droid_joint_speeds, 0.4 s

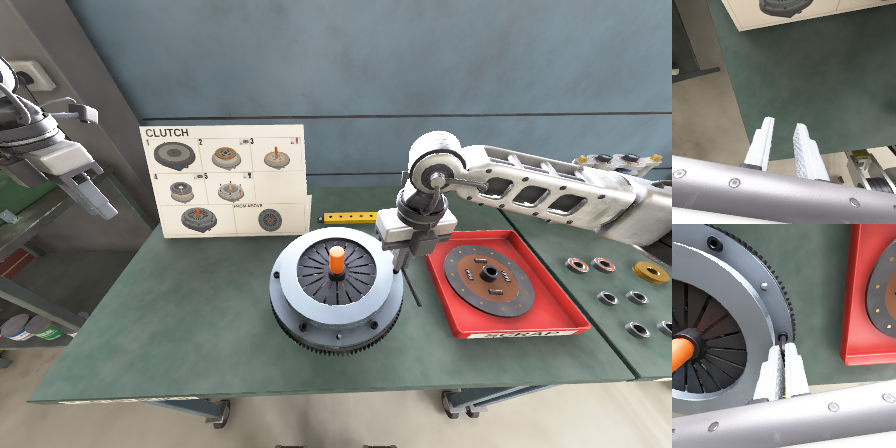R joints 76 40 -79 118 -98 97 66, 371 -124 143, 0 0 -100, 18 -98 0, 5. L joints 85 73 -71 95 -90 104 1, 420 418 233, 0 0 -100, -34 -94 1, 24. Torso joints 470. Base. Head 0 45. Camera 121 0 495, 71 0 -71, 0 -100 0

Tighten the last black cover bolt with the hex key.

[-0.10, -0.07, 0.11, -0.05, -0.05, 0.09, 2.13, 1.00, 0.00, 0.00, 0.00, 0.00, 0.00, 0.00, 0.00, 0.78, 0.000, 0.000, 0.000, 0.000, 0.00, 0.00]
